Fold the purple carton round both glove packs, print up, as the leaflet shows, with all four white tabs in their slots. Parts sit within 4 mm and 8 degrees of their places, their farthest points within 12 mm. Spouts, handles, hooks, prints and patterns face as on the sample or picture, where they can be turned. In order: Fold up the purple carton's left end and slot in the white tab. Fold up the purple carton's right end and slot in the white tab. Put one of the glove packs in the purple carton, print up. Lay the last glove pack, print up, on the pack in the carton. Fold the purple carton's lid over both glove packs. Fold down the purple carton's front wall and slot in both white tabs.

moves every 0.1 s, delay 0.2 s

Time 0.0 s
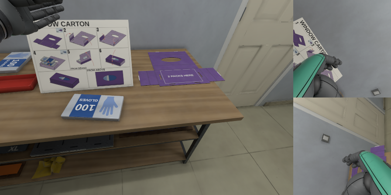C543 R551489350450499587579541546096t515488623i521606624m504606625r487607622l472604602e615535277 L452513344577489563562488422096t515512623i521394624m504394625r487393622l472396602e412587250 E487533

hold
R500496499 L500495499e508500502
R501487497e498493501 L500487498e521496503
R501478497501500500500e497486500 L501478497501500500500e530489503
R501474497e496481500 L501474498e531483502
R500476499e496480500 L500477500e529481501
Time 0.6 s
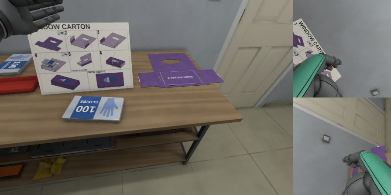C542 R551489351450499587579540546096t515488623i521606624m504606625r487607622l472604602e613536279 L452512345577489563562489422096t515512623i521394624m504394625r487393622l472396602e418589253 E487533

R499481502e498481498 L499482501e527482498
R499490504499500500500e499487497 L499492503499500500500e525488497
R499498503 L500499503e518496499
Le509501501
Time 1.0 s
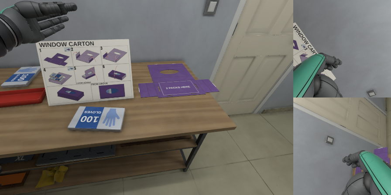C540 R550491356450499587579540546096t515488623i521606624m504606625r487607622l472604602e611539283 L450515350577489563562489422096t515512623i521394624m504394625r487393622l472396602e428593257 E487533

hold
hold
hold
B501498500
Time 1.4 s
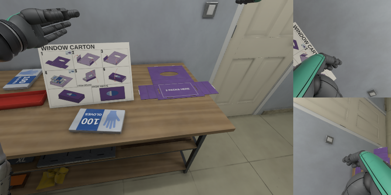C540 R550492357450499587579541546096t515488623i521606624m504606625r487607622l472604602e611540283 L450516351577489563562489422096t515512623i521394624m504394625r487393622l472396602e430594257 E487533

L500499499 B504493499
B510483497
B516473495
B522464494
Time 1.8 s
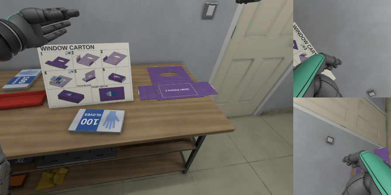C540 R549491357450499587579540546096t515488623i521606624m504606625r487607622l472604602e611540284 L450516351577488563562489422096t515512623i521394624m504394625r487393622l472396602e430594257 E487533

B526457493
R503501502 B530450492
B533445491
B535441491
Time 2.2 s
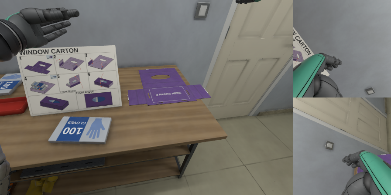C540 R550492357450499587579540546096t515488623i521606624m504606625r487607622l472604602e611540284 L450516351577489563562489422096t515512623i521394624m504394625r487393622l472396602e430594258 E487533

B536439491
B537438490
B536440490
B534443491
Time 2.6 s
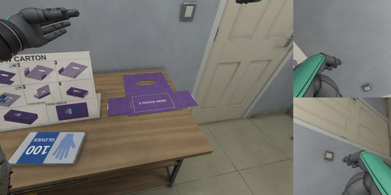C540 R550492357450499587579541546096t515488623i521606624m504606625r487607622l472604602e608540281 L450516351577489563562489422096t515512623i521394624m504394625r487393622l472396602e427594254 E487533

B531447492
B528453492
B524460493
B519468495
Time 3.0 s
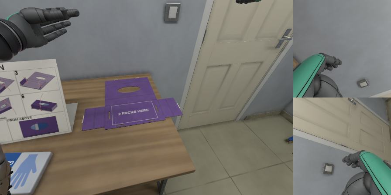C540 R550492357450499587579541546096t515488623i521606624m504606625r487607622l472604602e611540283 L450516351577489563562489422096t515512623i521394624m504394625r487393622l472396602e430594257 E487533

B514477497
B508487498
hold
hold
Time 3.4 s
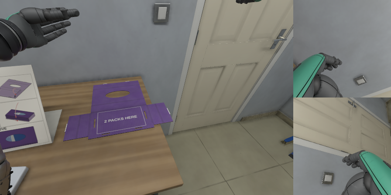C540 R550493357450499587579541546096t515488623i521606624m504606625r487607622l472604602e610540282 L450516351577489563562489422096t515512623i521394624m504394625r487393622l472396602e429593257 E487533

hold
hold
hold
E501501
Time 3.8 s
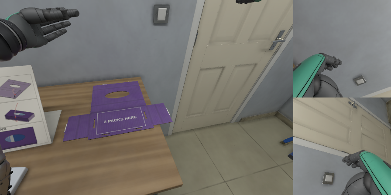C540 R550492357450499587579540546096t515488623i521606624m504606625r487607622l472604602e611540284 L450516351577489563562489422096t515512623i521394624m504394625r487393622l472396602e430594258 E487533

E517508
E545521
E575535
E592542
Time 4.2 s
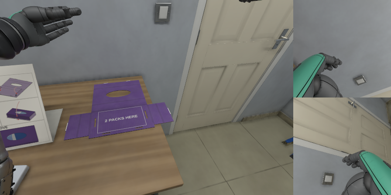C541 R556492354455499589581541542096t515488623i521606624m504606625r487607622l472604602e614539278 L457515353580489558557489419096t515512623i521394624m504394625r487393622l472396602e432593261 E490535

E586539
E559527
hold
hold
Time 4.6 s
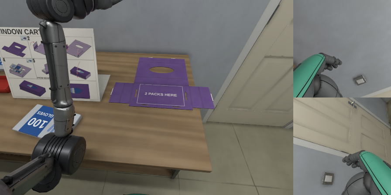C551 R598488327489499599591541510096t515488623i521606624m504606625r487607622l472604602e624536236 L504512362596489526525489404096t515512623i521394624m504394625r487393622l472396602e448590285 E511544

hold
hold
hold
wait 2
R499501501500499500500
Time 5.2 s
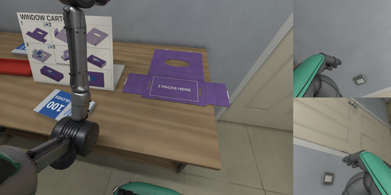C552 R600488325491499600591541508096t515488623i521606624m504606625r487607622l472604602e625535233 L507512362596489524523489403096t515512623i521394624m504394625r487393622l472396602e450589286 E512545

R496503503499498501500
R492507506498495503500
R487511509497493505500
R483515512496490506500
R477518514495488508500e499503504
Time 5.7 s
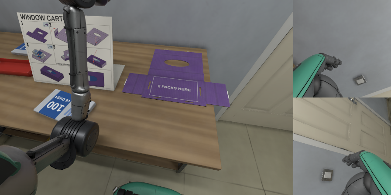C552 R597491328485501599589544513096t515488623i521606624m504606625r487607622l472604602e624536234 L507512362596489524523489403096t515512623i521394624m504394625r487393622l472396602e450589286 E512545

R472522515493485510500e499503504
R467524515493483512500e498504505
R462526514492481515500e498507506
R457526512491480518500e498509507
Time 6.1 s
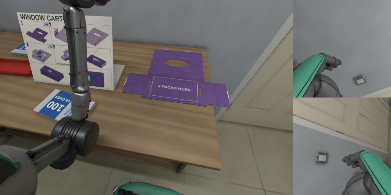C552 R583501334462506592576560527096t515488623i521606624m504606625r487607622l472604602e624538236 L507512362596489524523489403096t515512623i521394624m504394625r487393622l472396602e450589286 E512545

R452527510490478521500e497509508
R448524506490477524500e497510507
R446521502489477527500e496511508
R446516498488478531500e495513509
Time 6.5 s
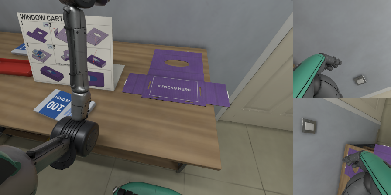C552 R562511337435501576543583536096t515488623i521606624m504606625r487607622l472604602e622541239 L507512362596489524523489403096t515512623i521394624m504394625r487393622l472396602e450589286 E512545

R447510494487479534500e494514510
R451504492485480537500e494515509
R455497492484481540500e493515509
R463490494482484543500e493516508
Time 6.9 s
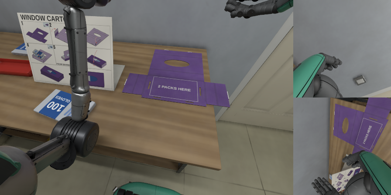C552 R540513334421477557489597523096t515488623i521606624m504606625r487607622l472604602e620547243 L507512362596489524523489403096t515512623i521394624m504394625r487393622l472396602e450589286 E512545

R471486497480486545500e492518508
R481483502477488546500e491519508
R490483510474491547500e490519508
R500486518471494548500e489520507
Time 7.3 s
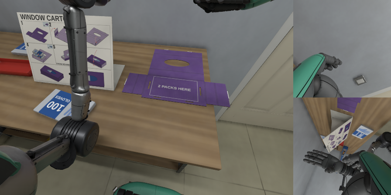C552 R531506334436447556431572489096t515488623i521606624m504606625r487607622l472604602e617553247 L507512362596489524523489403096t515512623i521394624m504394625r487393622l472396602e450589286 E512545

R508493526469496547500e488522506
R515502533466498546500e488522505
R519515539463500545500e487522504
R520529543460500543500e487522503
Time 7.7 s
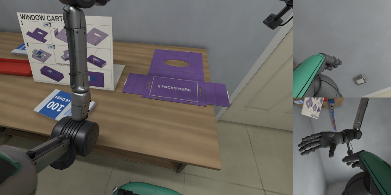C552 R536505347470447579406505468096t515488623i521606624m504606625r487607622l472604602e612561249 L507512362596489524523489403096t515512623i521394624m504394625r487393622l472396602e450589286 E512545

R519543544458501541500e486521502
R515556542456501538500e486521501
R508567536455500536500
R501577528454499533500
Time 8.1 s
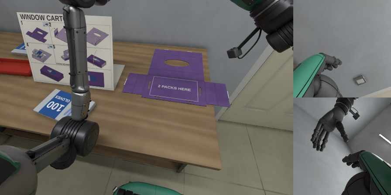C552 R543522363489485598418445482096t515488623i521606624m504606625r487607622l472604602e607569250 L507512362596489524523489403096t515512623i521394624m504394625r487393622l472396602e450589286 E512545

R494581520454498530500e486519498
R497575515458501521500e487515500
R501566510463503510500e487512502
R504556505468501501500e490508503
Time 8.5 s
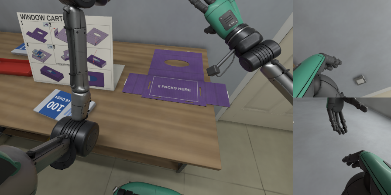C552 R542556372483541590447419527096t515488623i521606624m504606625r487607622l472604602e601577250 L507512362596489524523489403096t515512623i521394624m504394625r487393622l472396602e450589286 E512545

R503550499471497496500e491505505
R500544492473492494500e493502507
R496536486476489494500e494500507
R493529481479485495500e495499507
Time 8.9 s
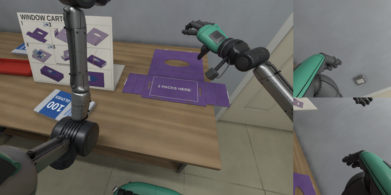C552 R542581370482577561442442557096t515488623i521606624m504606625r487607622l472604602e598579252 L507512362596489524523489403096t515512623i521394624m504394625r487393622l472396602e449589286 E512545

R490522478482483497500e495499507
R489516476485482499500e495499506
R489511476488483500500e496500505
R490506478490483501500e496499505
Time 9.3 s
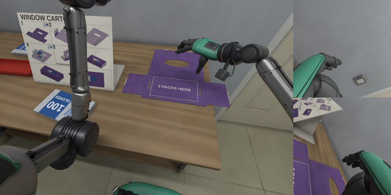C552 R539589361475589538428456554096t515488623i521606624m504606625r487607622l472604602e596579255 L507512362596489524523489403096t515512623i521394624m504394625r487393622l472396602e450589286 E512545

R491503479492484501500e497499505
R493500482495486502500
R494500485496488502500
R495499488497491502500
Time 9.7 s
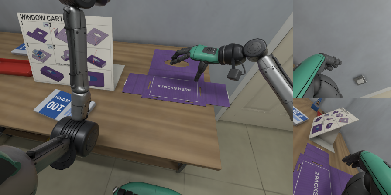C552 R534591351466592522418460541096t515488623i521606624m504606625r487607622l472604602e594579256 L507512362596489524523489403096t515512623i521394624m504394625r487393622l472396602e450589286 E512545

R497498492498494501500
R499499495499497501500
hold
hold
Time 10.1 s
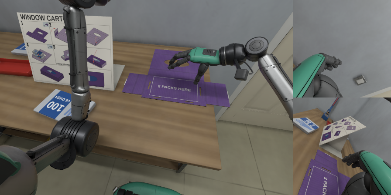C552 R533591348462591516415459535096t515488623i521606624m504606625r487607622l472604602e594579257 L507512362596489524523489403096t515512623i521394624m504394625r487393622l472396602e450589286 E512545

hold
Rt500503501i500497501m500497500r500497500l500498501 L496506497503501503500t500497501i500503501m500503500r500503500l500502501e483503497
R499500500t500508501i500492501m500491500r500491500l500494503 L491515494507502506500t500492501i500508501m500509500r500509500l500506503e465507492
R499502500t500512501i500489501m500488500r500488500l500492504 L483529490512504510500t500488501i500511501m500512500r500512500l500508504e451512480
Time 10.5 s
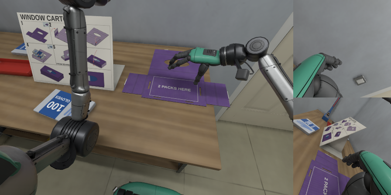C552 R533591347462591515416459535096t515488623i521605624m504606625r487606622l472604603e594579257 L507513362597490523522490403096t515511623i521395624m504394625r487394622l472396603e447590286 E512545

R499503500t500512500i500488500m500488500r500488500 L477539486516506514500t500488500i500512500m500512500r500512500e446514470
R500504500t500511500i500489500m500488500r500488500l500495502 L474543483519507516500t500489500i500511500m500512500r500512500l500505502
R500505500500499500500t500512500i500489500m500488500r500488500l501493503 L475544483520507516500t500488500i500511500m500512500r500512500l501507503
R500507500t500513500i500489500m500488500r500488500l501488503 L476543483519507516500t500487500i500511500m500512500r500512500l501512503
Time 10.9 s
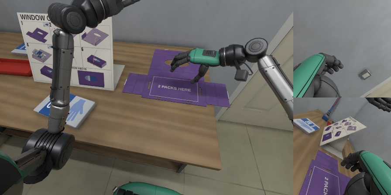C552 R533592347462591515416459535072t515503624i521590626m504590625r488590622l472595607e594579257 L499528356599503516515514402071t515497624i521411626m504410625r488410622l472405607e427594275 E512545

R500508500t500512500i500489500m500488500r500488500l500485502 L477543484519507517500t500488500i500511500m500512500r500512500l500515502
R500509499t500510500i500488500m500488500r500488500l500488500 L477542484519508517500t500490500i500512500m500512500r500512500l500512500e460490468
R500510499t500509500i500488500m500489500r500489500l500491499 L477541485519508517500t500491500i500512500m500511500r500511500l500509499e475495469
R500511500t500509500i500494500m500495500r500495500l500491500 L479541484519507516500t500492500i500506500m500505500r500505500l500509500
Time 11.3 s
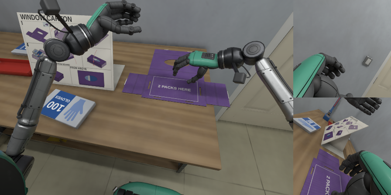C552 R533595348462591515415459534042t515518624i521575626m504575625r488575622l473579610e593580256 L489546350597523510499542409041t515482625i521425626m504426625r488425622l473421610e406592261 E512545

R500512500t500503500i500496500m500496500r500497500l500495500 L479541484520507516500t500497500i500504500m500504500r500503500l500505500
R500512500t500503500l500496500 L479542483520508517500t500497500l500504500
R499511500t500504499i500496499m500497499 L479541483519508517500t500496499i500504499m500502499
R499509500t500502500i500499500m500499500 L479542483519508517500t500498500i500501500m500501500r500501500
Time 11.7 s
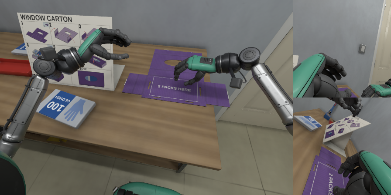C552 R533600348462591515415459534028t515525625i521567626m504568625r488568622l473571609e592581255 L480564343590541510480562424028t515475625i521433626m504433625r488432622l473429609e404594249 E512545

R500509500 L478543483519507517500i500499500
R500508500m500501500 L478544482519507517500m500499500
R500506499i500501500 L478545481519508517500
R500504499 L478546481519508517500
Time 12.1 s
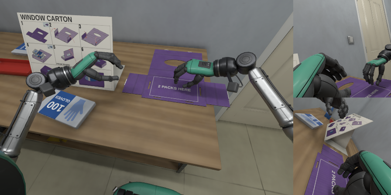C552 R533604348462591515415459534025t515527624i521567626m504567625r488568622l473570609e591583255 L469584336579560516455573449025t515473625i521433625m504433625r488432622l473430609e406596239 E512545

R500503500500500499500 L478544482519507517500
L483535486515506514500
R500501500 L488524490510504509500
L494512495505503505500
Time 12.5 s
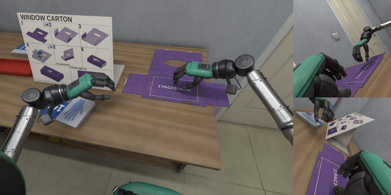C552 R533605348463592515415460534026t515527625i521567626m504567625r488568622l473570609e591583255 L462600330568569525438572469026t515473625i521433625m504433625r488433622l473430609e408596231 E512545

hold
hold
hold
R499504500
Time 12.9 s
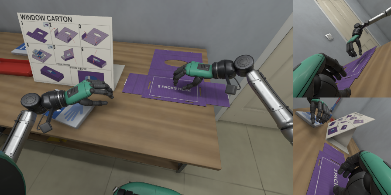C552 R533606348463592515415460534026t515527625i521567626m504567625r488568622l473570609e591583255 L460603329565571526434571474026t515473625i521433625m504432625r488433622l473430609e408596230 E512545

R499510499
R498518498
R498522497
R498520497500499501500
R499514497
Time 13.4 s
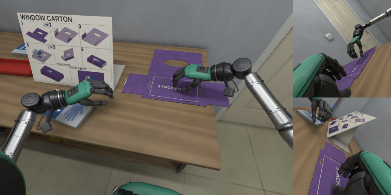C552 R532612347463592515415460534026t515527625i521567626m504567625r488568622l473570609e590585253 L460603329565571526434571474026t515473625i521433625m504432625r488433622l473430609e407596231 E512545

R499507494
R497505487t500498500
R494504477t502496501
R493503467t502494501
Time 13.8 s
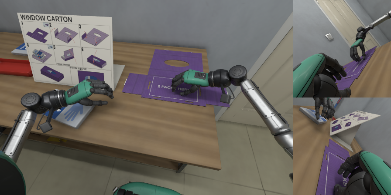C551 R532615346462591515415459533022t513531623i521567626m504567625r488568622l473570609e590586251 L460603329565571526434571474026t515473625i521433625m504432625r488433622l473430609e407596231 E512545

R492502461t503492502
R492502460t503491502
R491502461t503491502
R491503461t503491502
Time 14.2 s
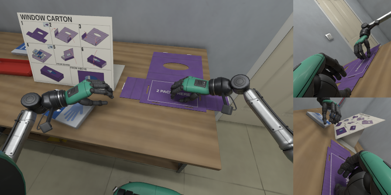C552 R529615331462591515415459533022t514530623i521567626m504567625r488568622l473570609e595589240 L460603329566571526434571474026t515473625i521433625m504432625r488433622l473430609e407596231 E512545

R491503461t504491502
R492503464t504490502
R495504476
R498505489t504490502
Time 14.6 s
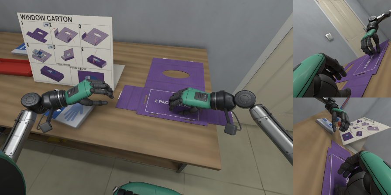C552 R526615318462591515415459533023t514529624i521567626m504567625r488568622l473570609e600589228 L460603329566571526434571474026t515473625i521433625m504432625r488433622l473430609e408596231 E512545

hold
Rt504489502
hold
Rt504488502
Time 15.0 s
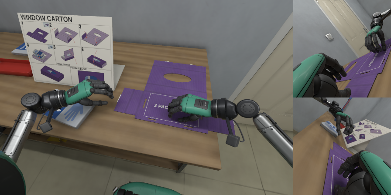C552 R525615314462591515415459533024t515529624i521567626m504567625r488568622l473570609e600589226 L460603329565571526434571474026t515473625i521433625m504432625r488433622l473430609e408596231 E512545

L500500500
L501504502
Rt504487502 L502509504500501500500
L503516507500502500500
L504521508500503500500
Rt504486502 L504522506
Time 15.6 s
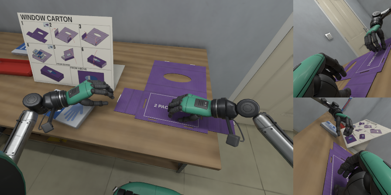C552 R525615314462591515415459533024t515528624i521567626m504567625r488568622l473570609e600589226 L461606331566571526434571475026t515473625i521433625m504432625r488433622l473430609e408597233 E512545

L506518502
R500506498 L509510498
Rt504486501 L511504497500500500500
L510502497
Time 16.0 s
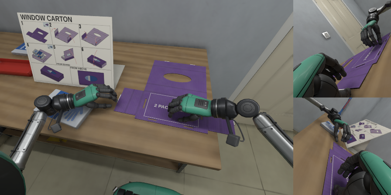C552 R525615314462591515415459533025t515528624i521567626m504567625r488568622l473570609e600589226 L463613332566571524434571476024t515471624i521433625m504432625r488433622l473430609e411598234 E512545

Rt504485501 L507501498t500504501
Rt504485502 L505501499
Lt501505501
Lt502505501
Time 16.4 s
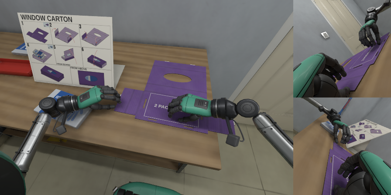C552 R525615314462591515415459533026t515527624i521567626m504567625r488568622l473570609e600589226 L466613331566571524433571476024t514471624i521433625m504432625r488433622l473430609e412598234 E512545

hold
Lt503505501
L504502500
L506501499t504505501
L506499499t504505501
L506499499e497499500
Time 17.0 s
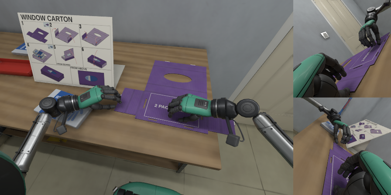C551 R525615314462591515415459533026t515526624i521567626m504567625r488568622l473570609e601589227 L466613331566571525433571476025t513473624i521433625m504432625r488433622l473430609e412598234 E512545

Rt504486502e502499499 L505496499t505502501e497499500
L506493498t506500500
L508487498
Rt503487502 L511482497500500498500t507495499
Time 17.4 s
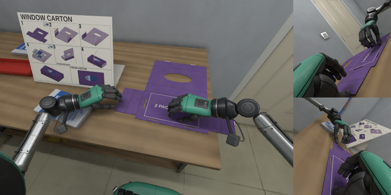C552 R525614314462591515415459533027t516526624i521567626m504567625r488568622l473570609e601588227 L467611331566571524433570476033t513480625i521433625m504432625r488433622l473430609e411598234 E512545

R500507498500500500500t502488502 L517482495500500496500t507491499
L524485493501501494500t508487499
Rt502491502 L530493491501501493500t510484499
Rt502495501 L532501491501500492500t514479498
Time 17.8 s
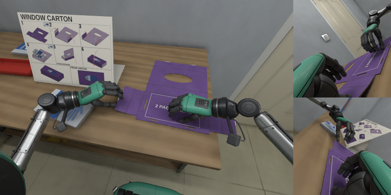C552 R526614314463591515415460533030t516522625i521567626m504567625r488568622l473570609e602588227 L471605330567569525435572477039t509487625i521433625m504432625r488433622l473430609e411598233 E512545

Rt502499501 L529507492501501492500t519476498
Rt502501500 L522510495500501494500t522484498i500496500m500496500r500495500l500496500
Rt501501500 L506508501498501499500t519507501i500490500m500490500r500490500l500490500
Rt500499500 L490503505497500503500t512526504i500486500m500486500r500488500l500487500
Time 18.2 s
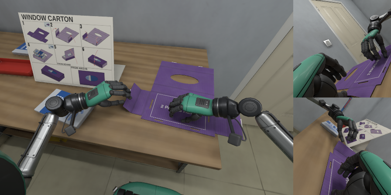C551 R526614314463592515414460533032t516521626i521567626m504567625r488568622l473570609e602588227 L480604327573563527440577480013t514461621i521432625m504432625r488432622l473430609e417601231 E512545

Rt499497500 L482505507497500505500t507538505i500485500m500485500r500487500l501488500
L484510506498500504500t503537503r500489500
Rt499494501 L489510505499500502500t495517501
Rt499495501 L494510504t488505500
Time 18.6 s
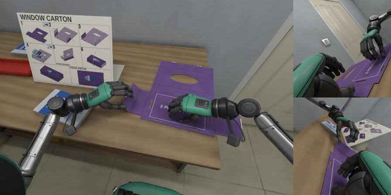C552 R525614314463592515415460533025t517527624i521567626m504567625r488568622l473570609e601588227 L476606329569567525436574477061t528491624i521415626m504415625r488415622l473414609e413599233 E512545

Rt498495501 L498509503t489497500l500499500
Rt498494501 L501507502t493497500
Rt498494501 L505506501t494499500l499499500
Rt498494501 L508504501t495502500l499498500
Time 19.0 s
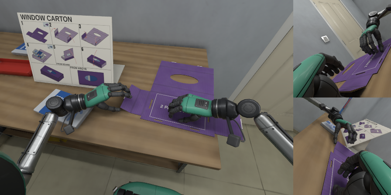C551 R525614314462591515415460533025t516527624i521567626m504567625r488568622l473570609e601588227 L474609330569568525436573477064t518492624i521413626m504413625r488412622l473413609e413599233 E512545

L509503500t496504500
Rt498495501 L510502500t498506500
Rt497495501 L512501500
L513500500t501507500
